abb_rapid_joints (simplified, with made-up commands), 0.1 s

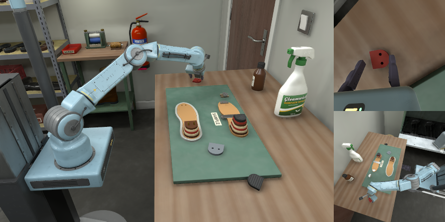R joints -49 64 -39 51 47 64 106, 668 488 29, 24 49 -84, 89 -45 -1, 57. Torso joints 572. Base. Camera 456 -762 584, 0 85 -52, 100 -3 -4
MoveAbsJ [-49.1,63.6,-39.4,50.6,47.3,63.7,105.9], v10, fine, tool0;
g_MoveTo 57.3;
Set_torso [571.9];
Set_base [0.0,0.0,0.0];

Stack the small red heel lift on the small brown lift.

MoveAbsJ [-48.9,64.7,-39.1,50.0,48.0,62.7,106.2], v80, fine, tool0;
Set_base [-0.1,0.0,0.0];
